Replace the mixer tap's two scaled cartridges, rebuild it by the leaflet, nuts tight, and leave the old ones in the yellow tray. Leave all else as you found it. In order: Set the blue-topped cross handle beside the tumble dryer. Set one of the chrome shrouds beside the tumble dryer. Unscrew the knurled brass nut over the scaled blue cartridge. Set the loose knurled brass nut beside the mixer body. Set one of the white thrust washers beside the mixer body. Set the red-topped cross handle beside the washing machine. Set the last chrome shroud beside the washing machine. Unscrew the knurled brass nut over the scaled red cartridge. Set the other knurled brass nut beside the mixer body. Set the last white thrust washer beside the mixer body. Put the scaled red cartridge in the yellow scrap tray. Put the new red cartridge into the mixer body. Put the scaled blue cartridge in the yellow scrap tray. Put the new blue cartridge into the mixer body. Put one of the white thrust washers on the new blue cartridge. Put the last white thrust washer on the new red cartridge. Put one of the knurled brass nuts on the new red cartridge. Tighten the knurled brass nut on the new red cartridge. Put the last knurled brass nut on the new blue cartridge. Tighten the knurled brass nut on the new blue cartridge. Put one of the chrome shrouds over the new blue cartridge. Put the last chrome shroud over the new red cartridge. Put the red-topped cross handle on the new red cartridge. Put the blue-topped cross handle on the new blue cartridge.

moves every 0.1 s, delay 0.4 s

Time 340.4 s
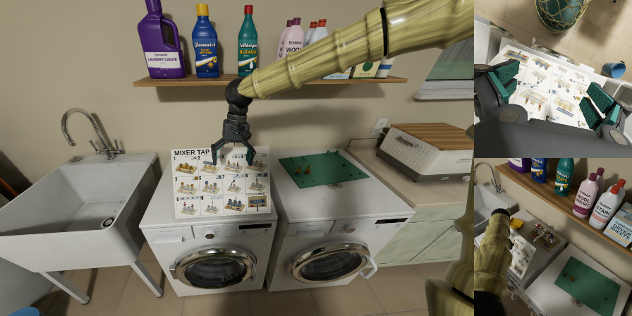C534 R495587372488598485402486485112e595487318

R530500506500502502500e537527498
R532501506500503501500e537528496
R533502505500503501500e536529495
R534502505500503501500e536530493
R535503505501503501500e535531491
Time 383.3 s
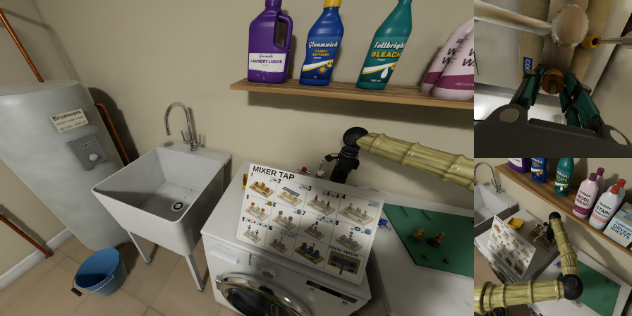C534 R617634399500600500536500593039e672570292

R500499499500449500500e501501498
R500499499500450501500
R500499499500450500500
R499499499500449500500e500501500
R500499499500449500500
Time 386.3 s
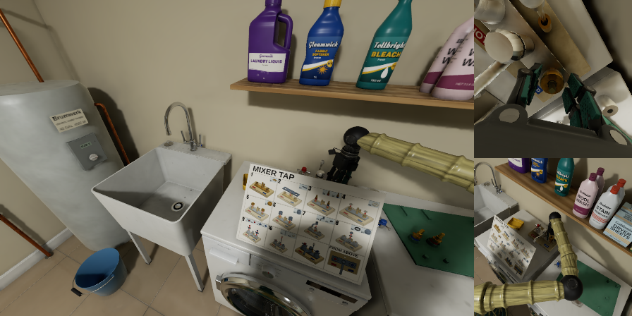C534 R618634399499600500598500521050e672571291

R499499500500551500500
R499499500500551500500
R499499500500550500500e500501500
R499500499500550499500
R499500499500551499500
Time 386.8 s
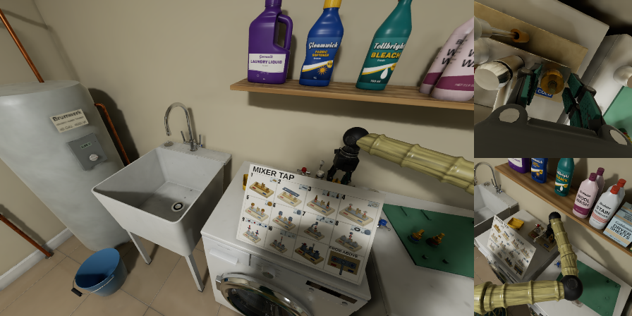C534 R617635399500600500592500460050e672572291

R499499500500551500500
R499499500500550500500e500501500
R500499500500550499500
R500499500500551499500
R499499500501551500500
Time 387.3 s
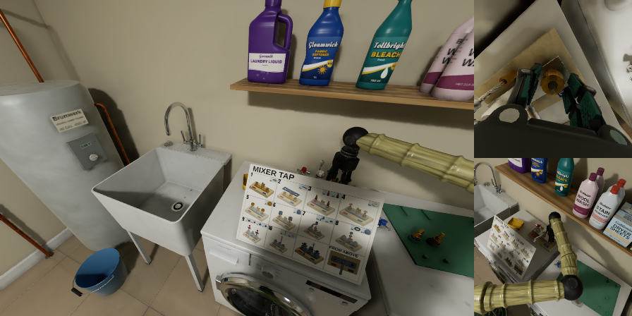C534 R617634399500600500521500402050e672571291

R499499499501551500500e501503499
R499500499500551500500
R499500500500551500500
R499499500500550500500
R499499499500550500500
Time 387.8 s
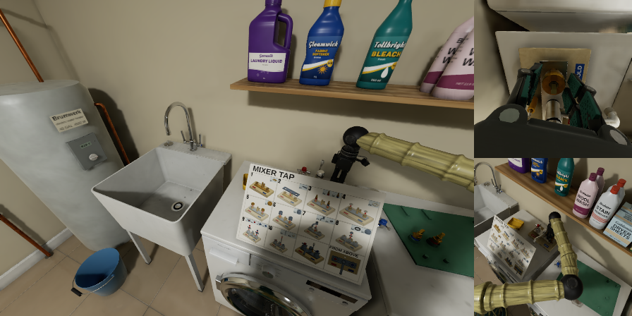C534 R617634399500600500433500426050e672570291

R499499500500551500500e500501500
R499499500500551500500
R500500500500551500500
R500499500500550500500
R499499500500551500500e500500500
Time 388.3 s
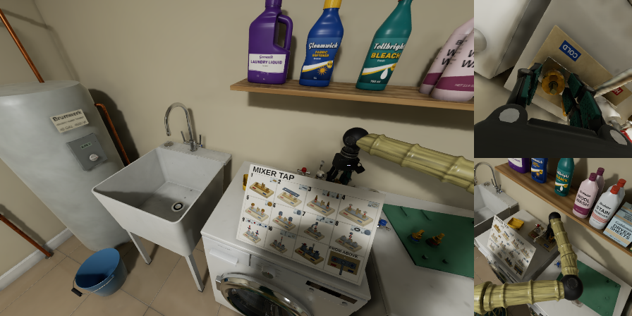C534 R617635399500600500401500512050e672571291

R499499499500551499500
R499500499500550499500
R499499500500551500500e500501500
R499499500500551500500
R500499500500551500500
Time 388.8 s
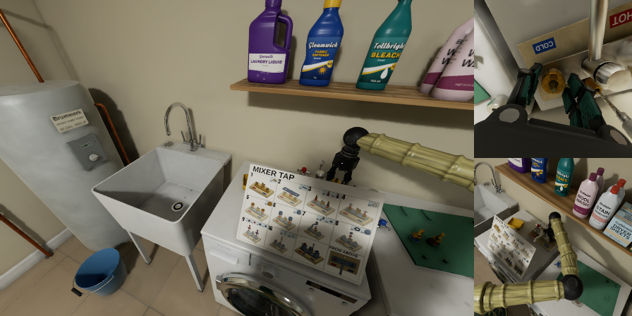C534 R617634399500600500453500588050e672570291

R500499500500544500500
R499499499500525500500
R499500499500508500500
hold
R499500500500500500480
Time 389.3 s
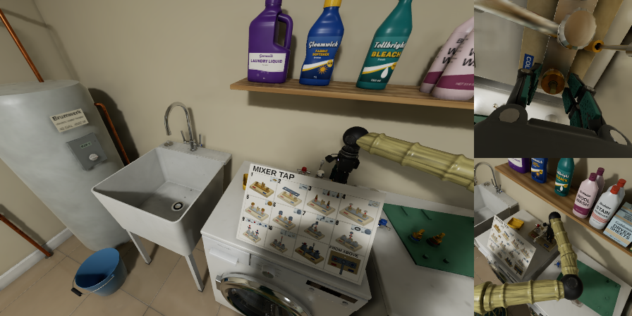C534 R617634399500600500544500590050e672570292

hold
hold
hold
hold
hold
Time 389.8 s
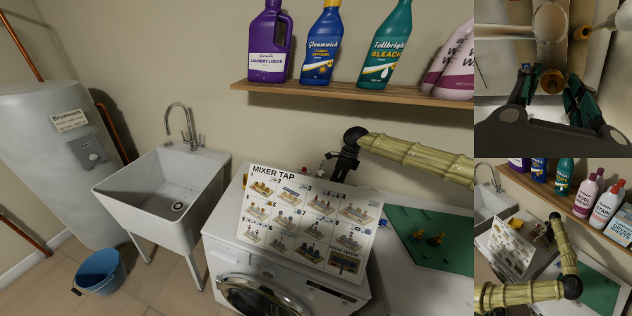C534 R617634399500600500563500577050e672569291

hold
hold
R500500499
R501500499
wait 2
R501500499500479499500e501504499
R501500499500457500500
R501500499500449500500
R501500499500449500500
R501500499500449499500e500501500
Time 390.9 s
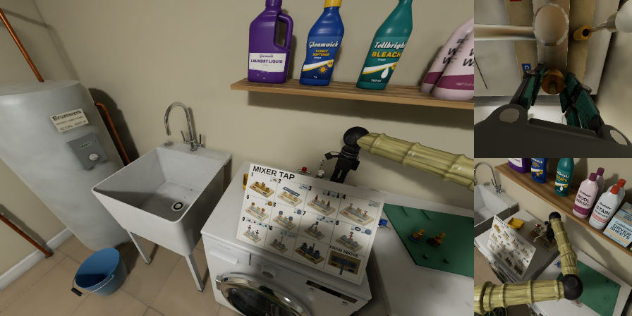C534 R617634399500600500560500580039e672569291

R501500499500449499500
R501500499500448500500
R501500499500449500500e500504501
R501500499500449500500
R501500499500448500500
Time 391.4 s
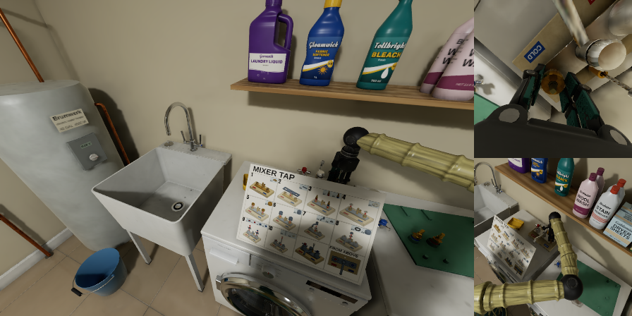C534 R617634399500600500472500596039e672570291

R501500499500448500500
R501500499500449500500
R501500499500449500500e501501498
R501500499500448500500
R501500499500448500500
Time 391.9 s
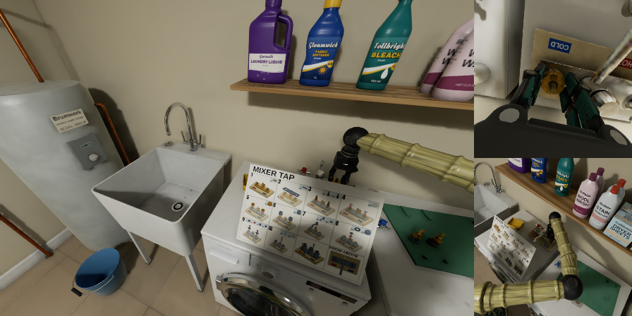C534 R617634399499600500405500532039e672571291

R501500499500449500500e501502498
R501500499500449500500
R501500499500449500500
R501500499500448500500e501503499
R501500499500448500500
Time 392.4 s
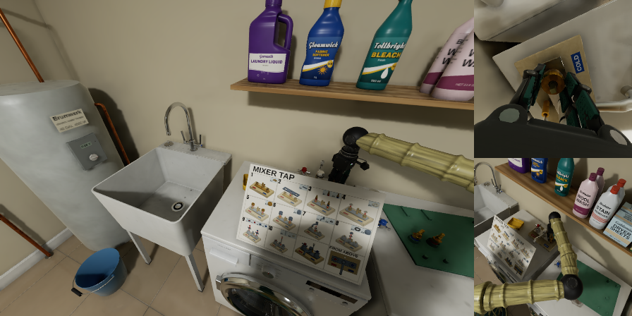C534 R617634399500600500419500442039e672570292

R501500499500449500500
R501500499499449500500
R501500499499449500500
R501500499499448500500e500502500
R501500499499448500500
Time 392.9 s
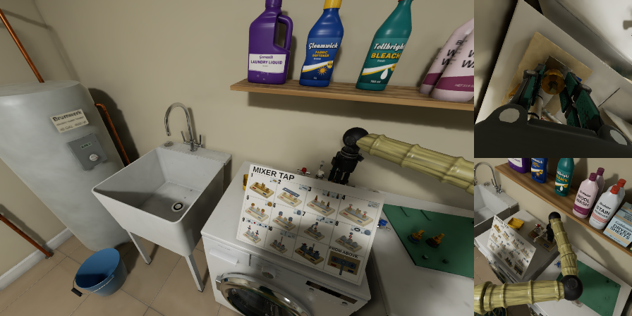C534 R617635399500600501500501400039e672572291

R501500499500449500500
R501500499500449500500
R501500499500449499500e500501500
R501500499500449499511
R501500499500461500500
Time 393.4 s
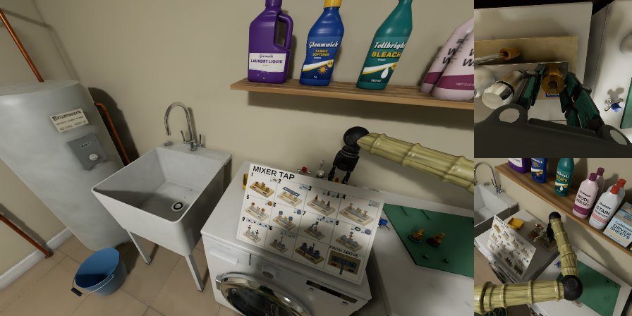C534 R617634399499600500582501442039e672571291

R501499500500482500500
R499498500
hold
R499500500500513499500
R499500500500534499500e500502501
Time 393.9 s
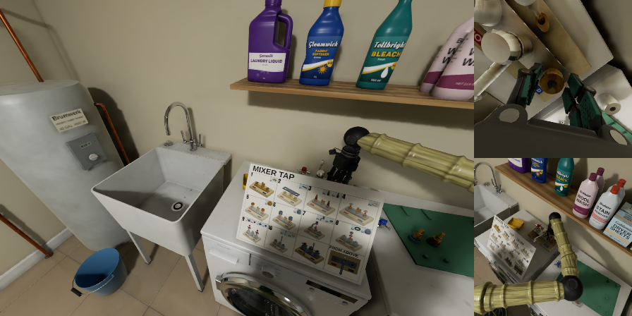C534 R618634399499600500598500519050e672571291

R499499500500547500500
R499500499500551500500
R500499499500551500500
R499499500500552500500e500501500
R499500500500552500500
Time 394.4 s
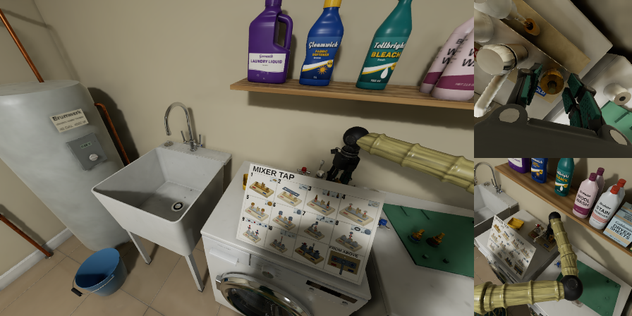C534 R618634399500600500599500488050e672572291

R499500500500551500500
R499499500500551500500
R499499499500552499500e500501500
R499499500500551499500
R500500500500551500500
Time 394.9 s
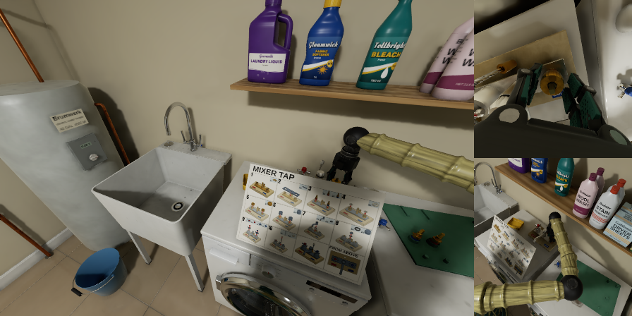C534 R618634399500600500546500411050e672571291

R500499500500551500500
R499499499500551500500e500503501
R499499499500551499500
R500500500500551499500
R499499500500551500500
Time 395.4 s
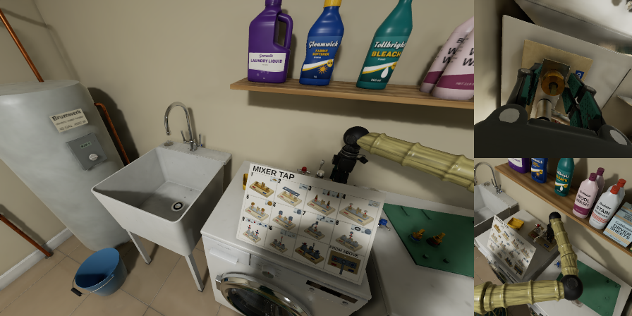C534 R618634399500600500453500412050e672570291

R499499499500552500500
R499499500500552500500e500500500
R499499500501551500500
R499500500500551499500
R499499500500551500500e500500500
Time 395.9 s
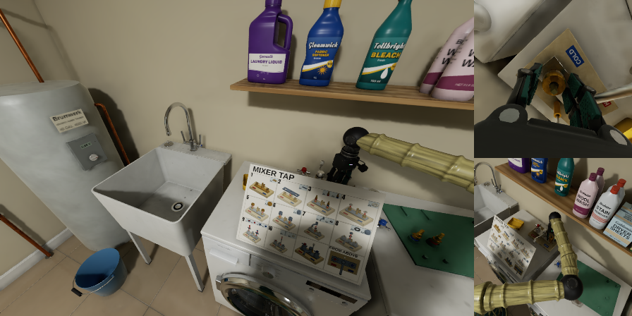C534 R618634399500600500401500487050e672571291

R499500500500552500500
R500500499500540500500
R500499499500519500500
hold
R499499500
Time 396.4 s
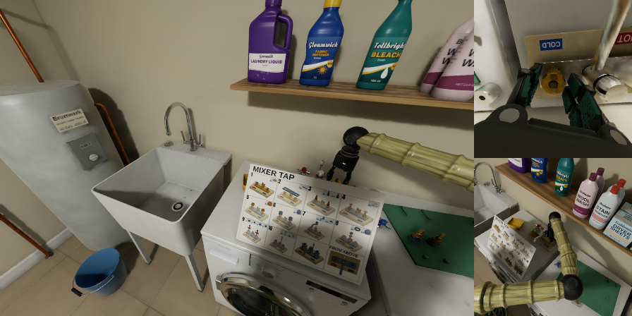C534 R618634399500600500433500574050e672570291

R499499500500500500480
hold
hold
hold
hold
hold
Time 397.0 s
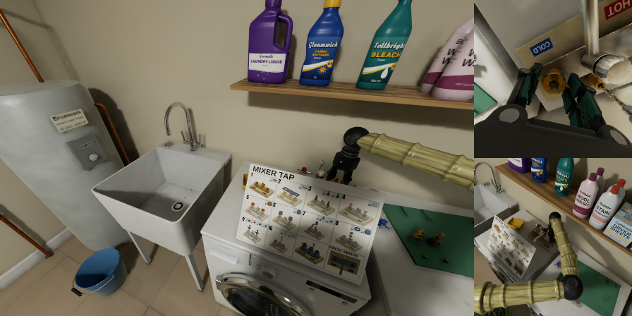C534 R618634399500600500455500589050e672570291

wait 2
R500499499500478499500e500504501
R500499499500457500500
R500499499500449500500
R500499499500448500500
R500499498500448500500
R500499498500448500500e500502500
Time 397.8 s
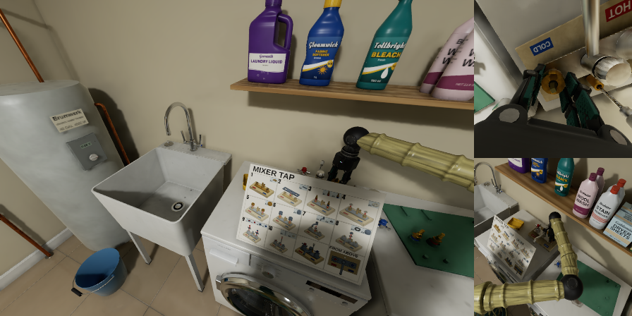C534 R618634399500600500445500583039e672571291

R500498498500448500500
R501498498500448500500
R501498498499448500500
R501498498499448500500e500503501
R501498499500448500500
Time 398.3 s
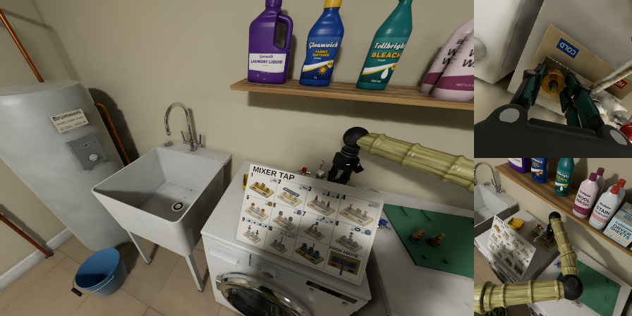C534 R617634399500600500400500503039e672571291

R501498499500448500500
R502498499500448499500
R502498499500448499500
R502498499500448499500e500502500
R502498499500448499500
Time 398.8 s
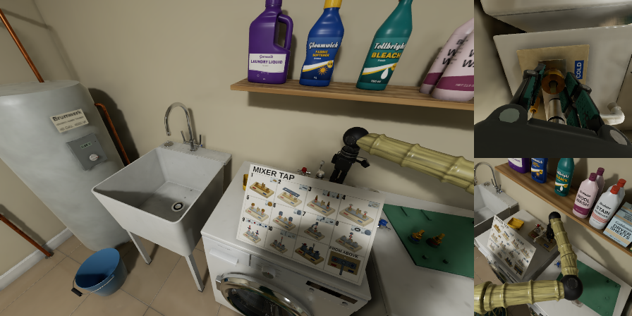C534 R617634399499600500441500420039e672572291

R502497500500448499500
R502497500500448500500
R502497500500448500500e500501500
R502497500500448499500
R501497500501448499500
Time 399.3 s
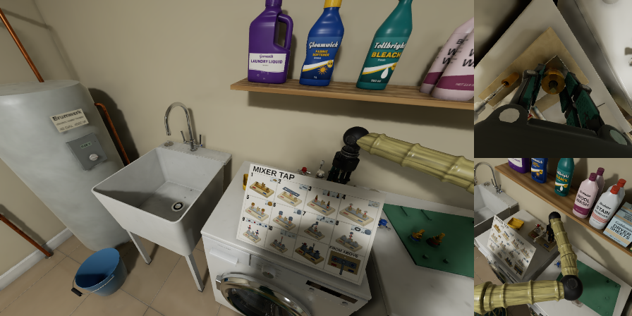C534 R617634399499600500532500405039e672571291

R501497500501448500500e501501498
R501498500500450500500
R500499500500468500500
R500500500500488499500
hold
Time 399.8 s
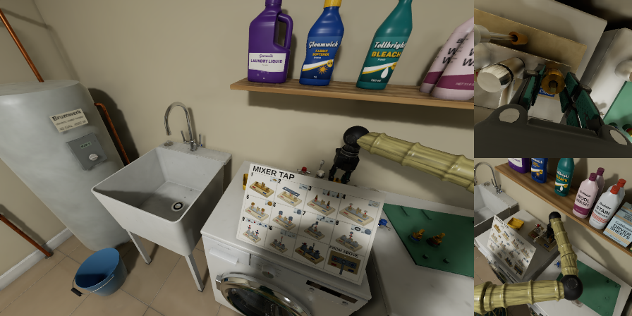C534 R617633399500600500596500472039e672571291

hold
R500485500500500500500
R500471500
R498466499500504500500
R497470498500511500500e500498500
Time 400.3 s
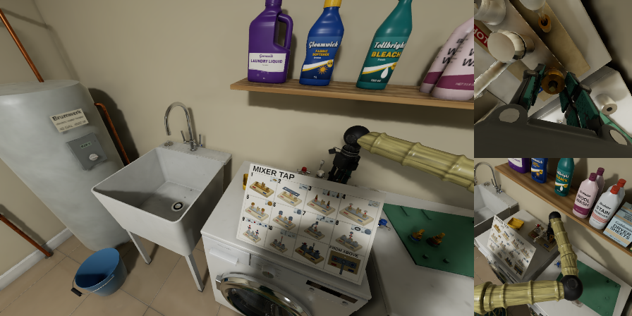C534 R618633399500600500598500520038e672571291

R497479497500524500500
R498490495499536500500
R498496494500543500500
R497498494500546499500
R497499494500547499500
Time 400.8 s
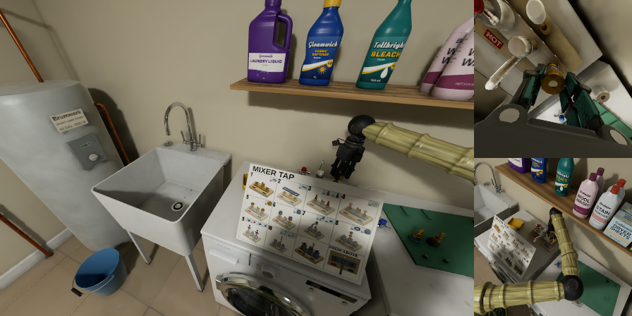C534 R617621399500600501599500513038e672569291

R497500494500546500500e502503496
R498502493500546500500e502504496
R498503493500546500500e502503496
R497502494500546500500
R497502494500547500500
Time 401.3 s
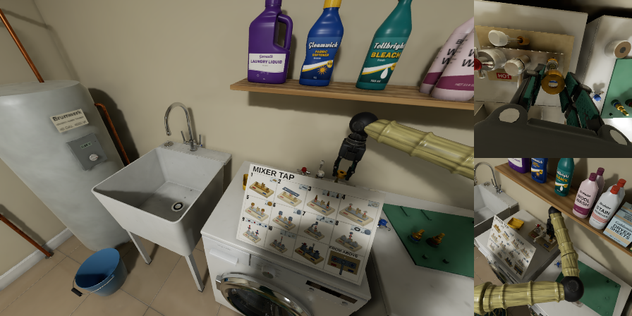C534 R617618396500600500579500439038e673568289

R497502494500547500500
R497502494500546500500
R497503494500546500500
R497503494500547500500e502505496
R497503494500547500500
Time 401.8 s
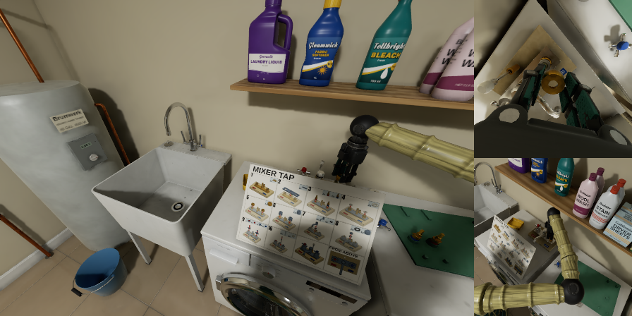C534 R616620392500600500504500400038e674570287

R498505493500546500500
R498505494500546500500
R497506494500547500500
R497509494500546500500
R497513494499544500500
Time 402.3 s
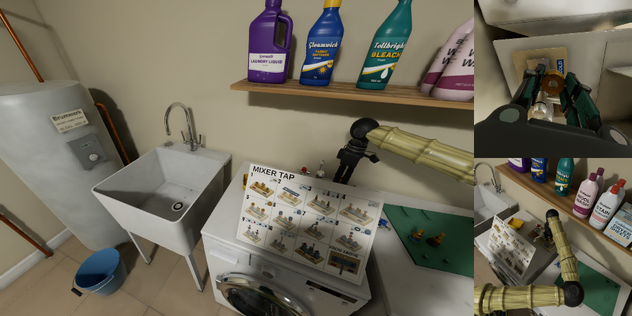C534 R614622389500600500426500433038e675571285

R498520495500536500500
R498528496500526500500
R499534498500514500500e501511500
R499534499e500509501
R500524499e501505499
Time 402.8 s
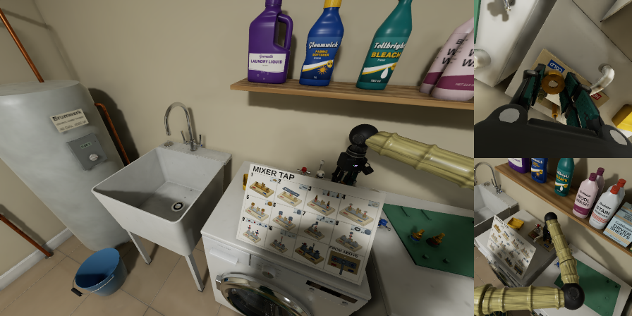C534 R614627386500600500401500511038e675571283

R499510500
R499503499
R499501499500500500514
hold
hold
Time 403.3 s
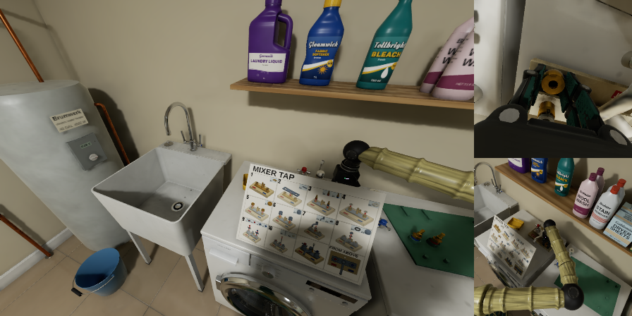C534 R613643385500600500407500536038e676575282

hold
R499499500
hold
hold
R499488500
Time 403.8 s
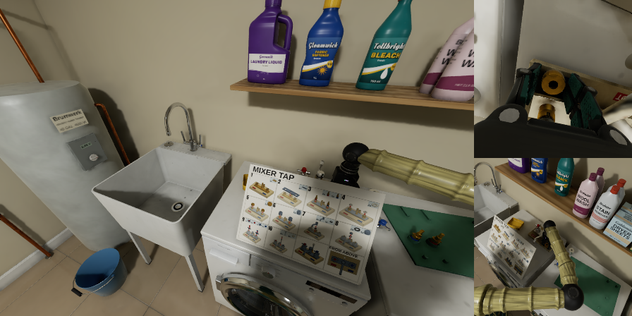C534 R613644385500600500407500536053e676575283

R499475500
R500463502501497499500
R501459505500491499495
R503463512500480500500
R505474518499470500490
R506485522499464500500
R507492523500463500500e493496516
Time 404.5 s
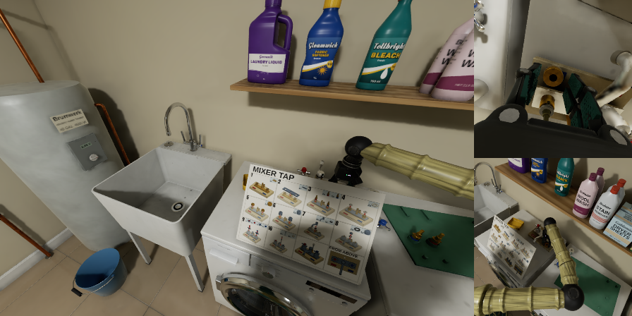C534 R613635386500600500406500534053e676574282

R505498519500469500500e494500514
R504500514501476499500
R502500507501487499500
R500499502500496500497
hold
